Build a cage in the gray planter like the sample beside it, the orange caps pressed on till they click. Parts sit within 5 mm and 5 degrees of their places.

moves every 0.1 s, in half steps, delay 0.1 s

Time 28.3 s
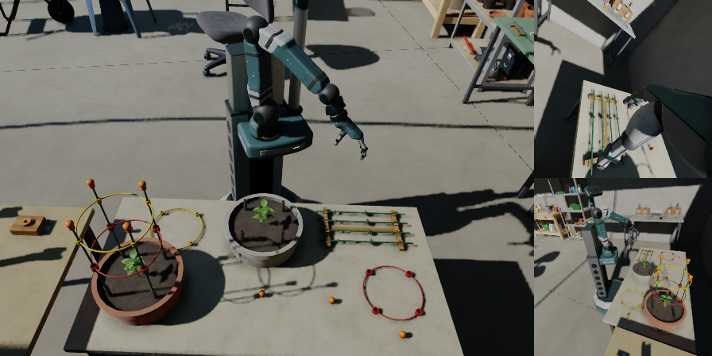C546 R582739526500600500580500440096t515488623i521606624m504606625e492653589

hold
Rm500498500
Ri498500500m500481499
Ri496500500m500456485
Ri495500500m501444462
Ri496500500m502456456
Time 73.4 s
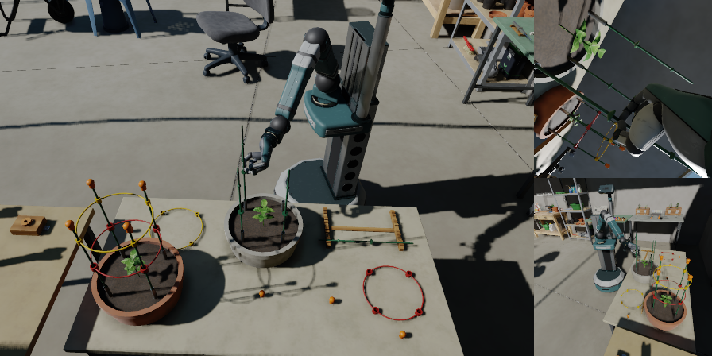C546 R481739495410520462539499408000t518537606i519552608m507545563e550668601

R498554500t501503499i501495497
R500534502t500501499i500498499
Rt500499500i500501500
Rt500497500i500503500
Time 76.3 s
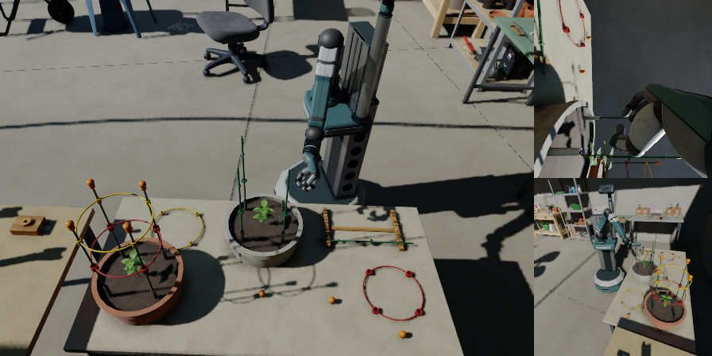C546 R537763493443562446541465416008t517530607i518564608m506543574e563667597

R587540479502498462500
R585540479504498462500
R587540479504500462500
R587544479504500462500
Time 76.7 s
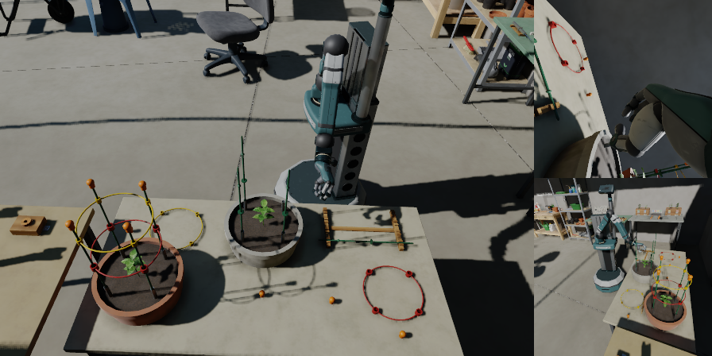C546 R554772489462576447531457415009t517530607i518564608m506543574e567670592

R587544477506500462500
R587546475508502462500
R589546475508502462500
R589550475508504462500
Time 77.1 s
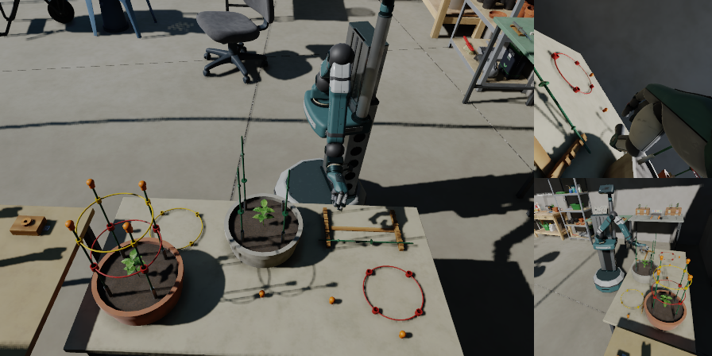C546 R572782484484586451518454413009t517530607i518564608m506543574e572675585

R589552475508504464500
R589556473510504463500
R585560471510504465500
R573562472508504472500
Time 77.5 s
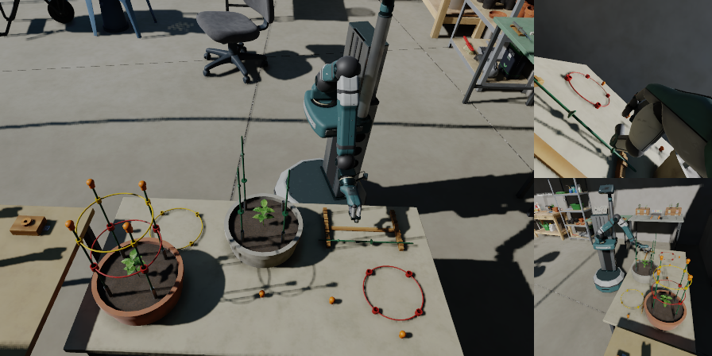C546 R591793479506590457503457410009t517530607i518564608m506543574e578684577

R557560475507502480500
R533538484503502488500
R514514493
hold
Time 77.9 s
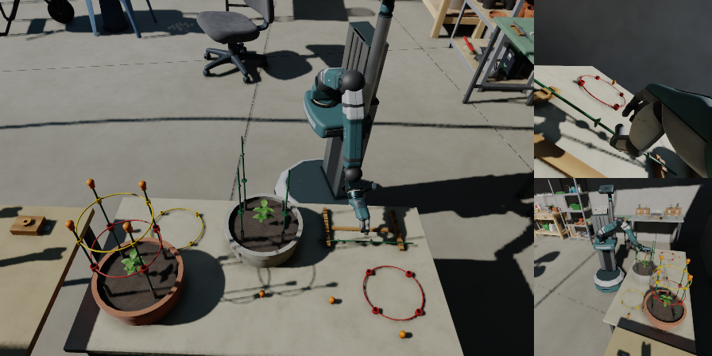C546 R601803474517590460496461408009t517530607i518564608m506543574e583694571

hold
hold
R504520492
R507540484500498500500
R509548481
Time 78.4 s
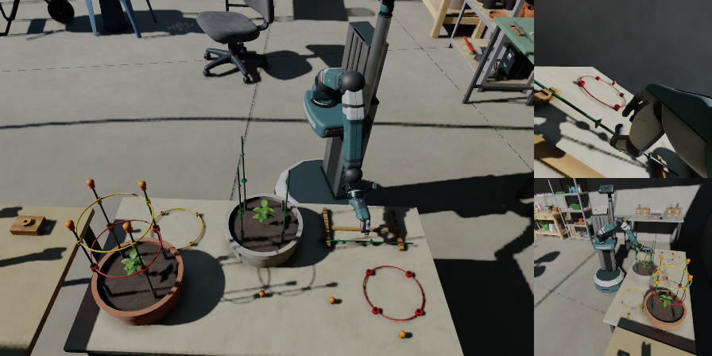C546 R601804474517590460496460408009t517530607i518564608m506543574e584696570

R507540484
R507534486
R505528488
R504516494
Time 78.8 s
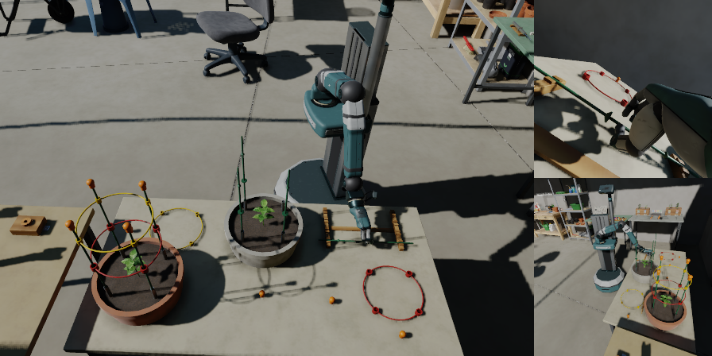C546 R603813470517590461497461408009t517530607i518564608m506543574e585705566

hold
hold
Rt500505500i500495500
hold
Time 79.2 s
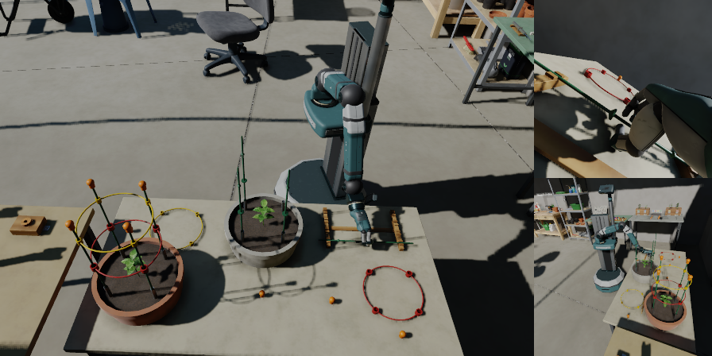C546 R603815469517590460497460408008t517530607i518564608m506543574e585707565

hold
Ri500495500
Rt500501500i500495500
Rt500501500
